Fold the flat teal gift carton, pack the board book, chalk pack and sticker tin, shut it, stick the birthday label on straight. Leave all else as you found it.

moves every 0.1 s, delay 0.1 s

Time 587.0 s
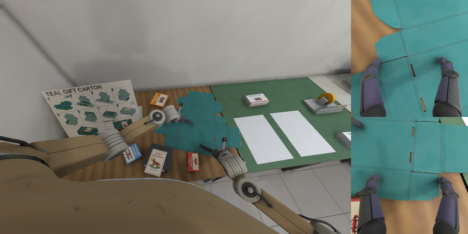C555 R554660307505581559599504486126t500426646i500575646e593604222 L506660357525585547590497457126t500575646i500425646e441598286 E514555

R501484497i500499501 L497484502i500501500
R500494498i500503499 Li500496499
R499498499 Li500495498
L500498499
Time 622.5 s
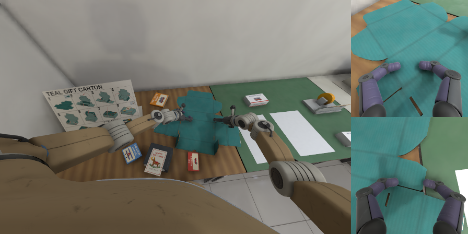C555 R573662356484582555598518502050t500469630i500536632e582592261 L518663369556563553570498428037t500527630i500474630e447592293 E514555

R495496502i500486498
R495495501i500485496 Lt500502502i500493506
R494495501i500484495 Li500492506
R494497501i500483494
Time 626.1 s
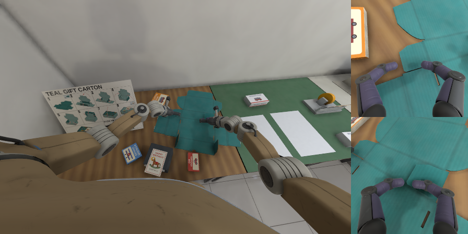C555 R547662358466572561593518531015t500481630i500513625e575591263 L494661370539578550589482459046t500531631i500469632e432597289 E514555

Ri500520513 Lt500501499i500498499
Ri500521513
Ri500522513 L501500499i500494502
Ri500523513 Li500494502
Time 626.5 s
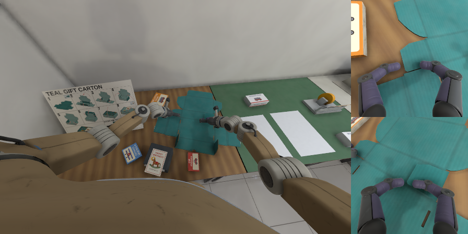C555 R547661358466572561593518531016t500481630i500513627e575591263 L494663370539578550590482459040t500530630i500474629e433596290 E514555

Ri500524513 L504500500
L509500500i500494502
Ri500525512 L512500499i500495502
Ri500525512 L513500497i500497502
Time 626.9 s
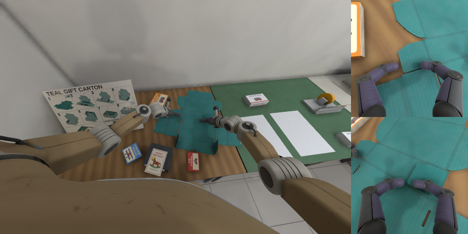C555 R547661359466572561593518531016t500481630i500514628e575592263 L496662371538578550590482460045t500530630i500469630e435596290 E514555

Ri500526512 L510500497i500499502
L505501499i500502502
Ri500527512 Li500504502
Li500506502
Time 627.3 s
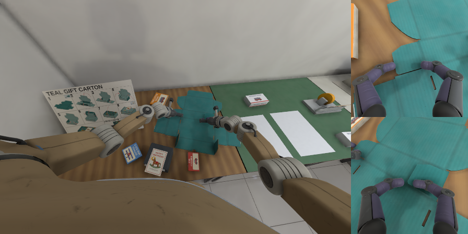C555 R547661359466572561593518531017t500481630i500515628e575592263 L499662370538578550590482460050t500531630i500464631e437596291 E514555

Li500507501
Ri500525510 L505502499i500507501
L506502499i500508501
Ri500522509 L507501499i500509501
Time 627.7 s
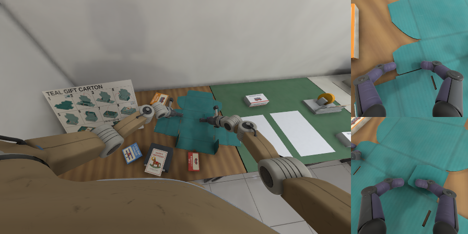C555 R547661359466572561593518531022t500481630i500519630e575591264 L499662370537578550590483460049t500530630i500465631e437596290 E514555

L507500499i500510501
L507499499i500511500
Ri500520509 L506498499i500512500
Ri500520510 L506497499500502499500i500513499
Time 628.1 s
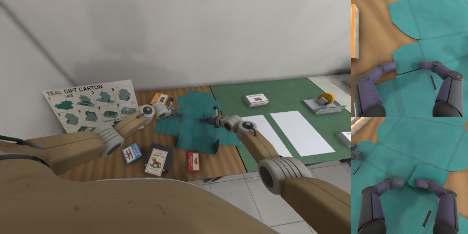C555 R547661359466571561593518531022t500481630i500520630e575591264 L499662370537578550590483461050t500530630i500464632e438596290 E514555

L506496499i500514498
Ri500519510 L506495499i500516497
L506495499i500517496
Ri500519510 L506496499i500518495
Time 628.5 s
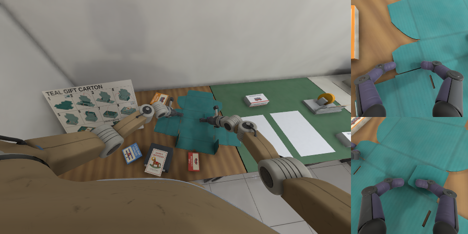C555 R547661359466572561593517531022t500481630i500519630e575592263 L499661370538578550590482460050t500530630i500464633e437596290 E514555

Li500518494
Ri500518510 Li500519493
L507497498i500519493
Li500520493
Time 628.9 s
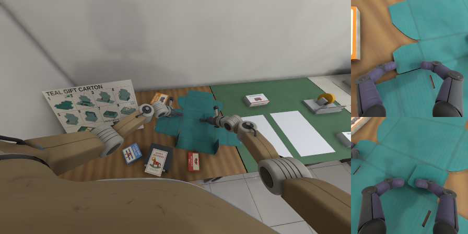C555 R547661359467572561594517531022t500481630i500519630e575592263 L499660370537578550590482460049t500530630i500465633e437596290 E514555

Ri500517510 Li500520492
hold
L508494497i500521492
L510489496i500521491
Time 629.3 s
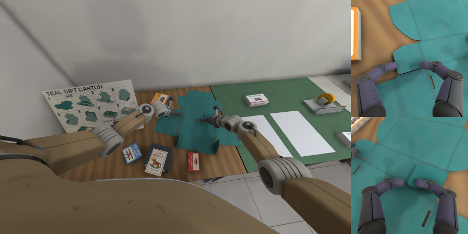C555 R547661359467572561594517531021t500481630i500519630e575592263 L499660370537578550590483460048t500531630i500466632e437596290 E514555

Ri500517510 L512486496
L514486495i500521492
Ri500515510 L510486498i500496503e502498503
L512486497i500486506
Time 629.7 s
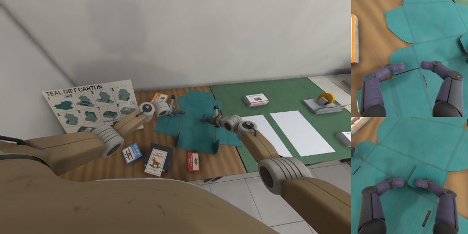C555 R547661359466571561593517531021t500481630i500519630e575591263 L502656369538578550589482459029t500531630i500485624e437596290 E514555

L514486496501502500500i500485506
L518486495501505499500t500498500i500493503
L521489493502507498500i500498501
L522494493502508498500t500502500i500502501
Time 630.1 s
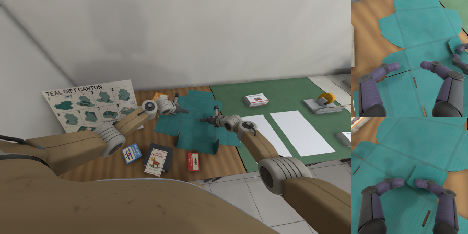C555 R547661359466571561594517531021t500481630i500519630e575591263 L508650368540577549588482456041t500530630i500472630e439595291 E514555

L522500494502508498500t500497500i500501500
L521505494503509498500t500493498i500506498
Ri500515510 L518511495503509498500t500494500i500505500
L517515496502508497500t500496500
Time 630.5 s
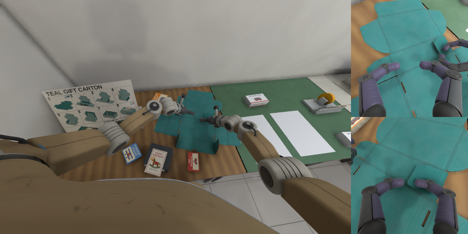C555 R547661359466571561594517531021t500481630i500518630e575591263 L518650365548574546581482445036t500527630i500474630e443594291 E514555

L513518498501506498500i500504501
L508521499t500498501i500504501
L503519499t500498500i500504500
L500515499t500497500
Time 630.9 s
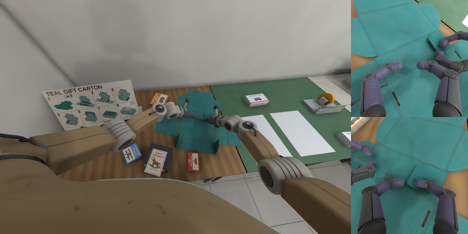C555 R547661359467571561594517531020t500481630i500518630e575591263 L524658364554572543576481438027t500523630i500480631e449591293 E514555

L499508500t500499499i500503498
Lt500500501i500501500
L499501498500500500500t500499499i500503499
Lt500495498i500509497
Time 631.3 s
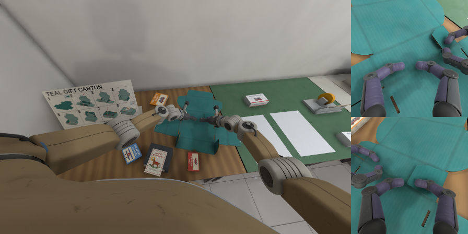C555 R547661359466571561594517531020t500481630i500518630e575591263 L524662365554572544576481437021t500521630i500483629e453589294 E514555

Lt500492496i500512495
Rt500498500i500518509 Lt500502501i500494502
R501495495498501501500 L496486500i500488504
R506475494498502501500i500519509 L491467502500498500500i500485505e472512496
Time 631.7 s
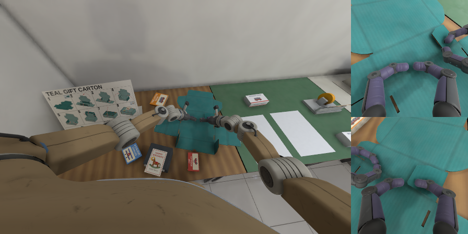C555 R547661359466571561594517531021t500481630i500518630e575591263 L524663364554572544576481437008t500515627i500491626e452589294 E514555

R515457496500505500500t500497500i500519505 L483454502502495500500t500505501i500491502e466514493
R521448495504508499500i500502498e515510480 L477449501506493500500t500503500i500497500e466514489
R520457494505508498500i500490493 L479458500507493499500e474510491
R511478496503504499500i500487493 L489478500505496499500
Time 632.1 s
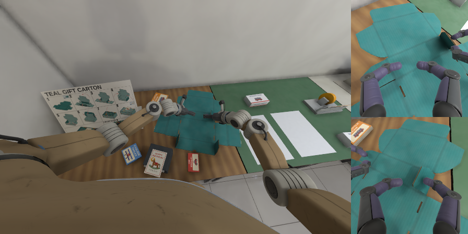C555 R552646357471571564596516524043t500477630i500537638e579597254 L517646364551571549579484442030t500523630i500476631e439596289 E514555

Ri500490495
hold
hold
L500498498500500500500
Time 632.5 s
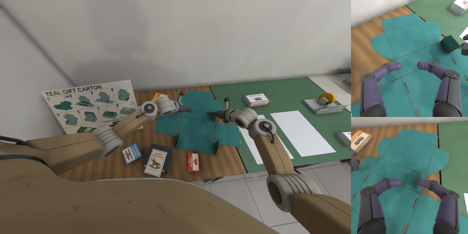C555 R555641356474570566597515521031t500477630i500524631e580597252 L515641365550568554581485444030t500524630i500477631e436597288 E514555

hold
R500498498
hold
hold
R485502495495500495500t500499500i500500499 L478507503496495501500t500504500i500497500
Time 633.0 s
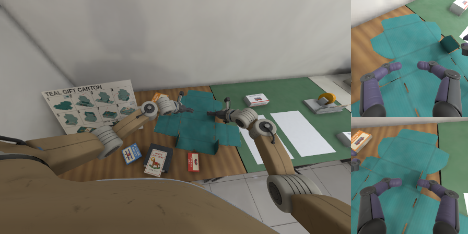C555 R555641356474570567597515521030t500477630i500524631e581598252 L515641365550568554581485444030t500524630i500477631e436597288 E514555

R471506491491500490500t500498500i500501499 L458514506491491503500t500505500i500495500
R467510491490500488500 L451518507490490503500t500506501i500494500
R471516492491500489500 L457520507491491503500t500504500
R482527495494500493500 L474522504495495502500
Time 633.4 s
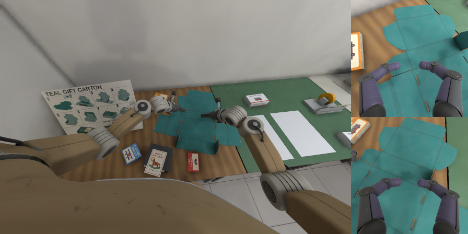C555 R547644353483579559598506521032t500475630i500524630e575597255 L501646367542575552587483454039t500528630i500473631e432598287 E514555

R494537497 L490524501498498501500e500497504
R500537498 L498524499
R501529498 L500521499
R500521498 L500517498
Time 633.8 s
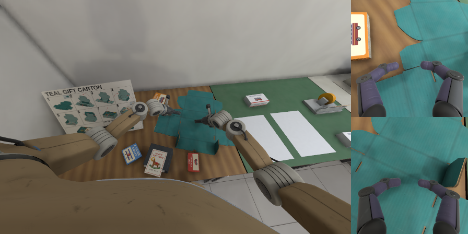C555 R542659352488583554598501520033t500475630i500525630e571595258 L494657369539578550589482459044t500530630i500471631e431597287 E514555

R500514498 L500510498
R501510497 L500505498
Rt500499502i500501503
L501501499
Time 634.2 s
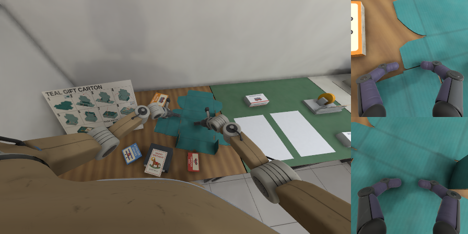C555 R542664353487582556598501521033t500475628i500525628e570594260 L494662369539577550589482459043t500530630i500471630e433597288 E514555

Rt500501502i500500502 L501501499i500499501
Rt500503501i500497501 L502501499
Rt500505500i500493500 L506501498
Rt500506499i500491499 L511500497
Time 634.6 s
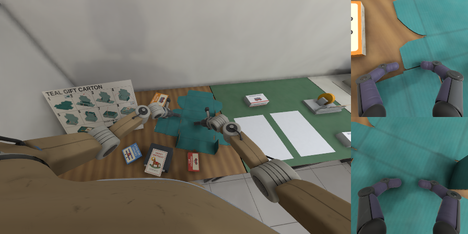C555 R542664354487582555598501521032t500476628i500525628e570594260 L494663369538578550590482459044t500531630i500471630e433597289 E514555

L514501496i500499502
Rt500502501i500497501 L513501496
Rt500500502i500501502 L509501496
Rt500498503i500503503
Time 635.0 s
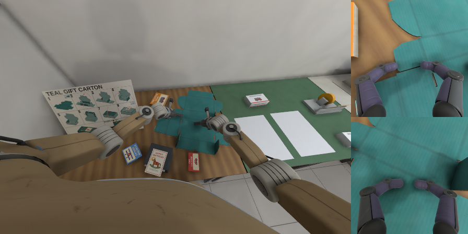C555 R542664354487582555598502521021t500480626i500517626e570594260 L499662369538578550590483460047t500531630i500467630e437597289 E514555

Rt500497503i500504503 Li500504502
Ri500505503 Li500505502
Rt500496504i500506504 Li500506502
Ri500507504 L505500497i500507502
L506499497
R503507496 L506499498i500508501
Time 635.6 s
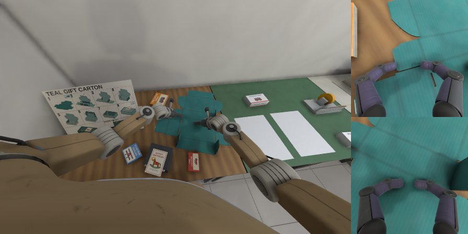C555 R542664354487582555598501521021t500479626i500517626e570594261 L499662368537578550590483460049t500531630i500466631e437597289 E514555

L505498498i500510501
L505497498
Ri500507504 L504496498i500511499
Rt500495504 L504496498i500512498
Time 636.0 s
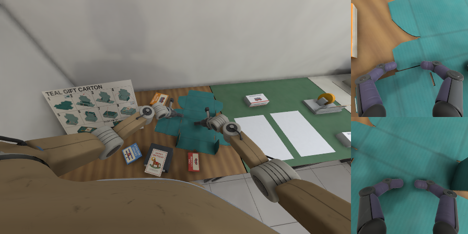C555 R542664354487582555598501520021t500480626i500517626e570594260 L499662368537578550590483460048t500530630i500466633e437597288 E514555

L504495498i500513497
L505494498i500513496
L505493498i500514495
L506493498
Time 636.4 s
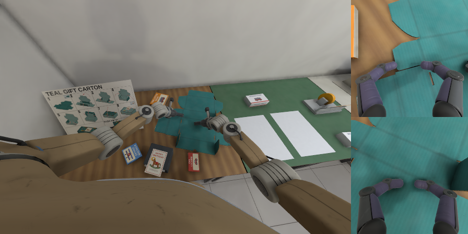C555 R542664353487582555598501520021t500480626i500517626e570594260 L499660368538578550590482460048t500530630i500466633e437597288 E514555

L506493497i500514494
Li500515494
L506497497
Li500515493
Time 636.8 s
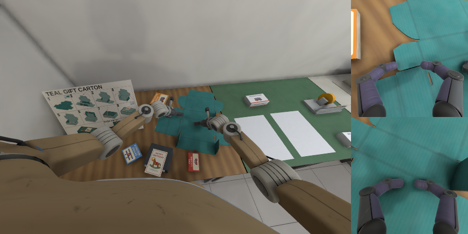C555 R542664353487582555598501520021t500480626i500517626e570594260 L499659368538578550590482460046t500531630i500468632e436597288 E514555

hold
hold
Li500515494
L506498496
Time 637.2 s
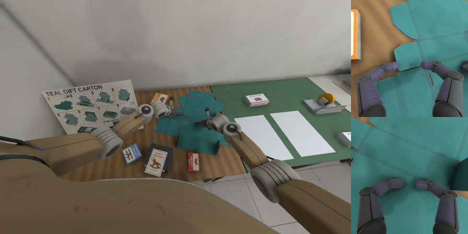C555 R542664353487582555598501520021t500480626i500518626e570594260 L499659369538578550590482460045t500531630i500469631e436597288 E514555

L506496496
L507494496
L508494496i500515494
L509494495
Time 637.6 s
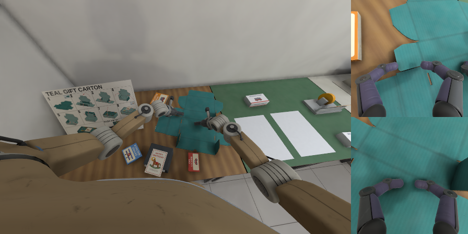C555 R542664353487582555598501520021t500480626i500518626e570594260 L500657369538578550590483460045t500531630i500469630e436597288 E514555

L510493495
L510493495i500515495
L511493495e502498503
L511494495
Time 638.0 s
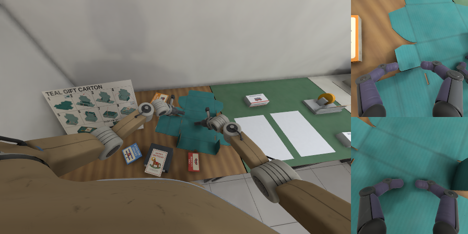C555 R543664353488582555598501520022t500480626i500519626e570594260 L501655368538578550590483460044t500531630i500470629e436597288 E514555

L510497495i500514497
hold
Li500506500
Li500500501
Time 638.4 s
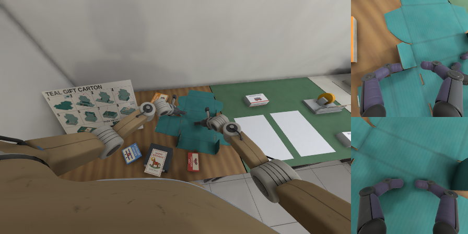C555 R542664353487582555598501520022t500480626i500518626e569594260 L503654367538578550589482459032t500531630i500482626e436597289 E514555

Li500497502
Li500494502
Li500493503
Li500493502
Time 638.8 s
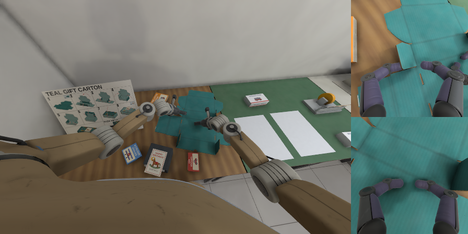C555 R542664353487582555598501520022t500480626i500519626e569594260 L503654367539578550589482459036t500530630i500478629e437597289 E514555

Li500493502
Li500495501
Li500496501
Li500497500
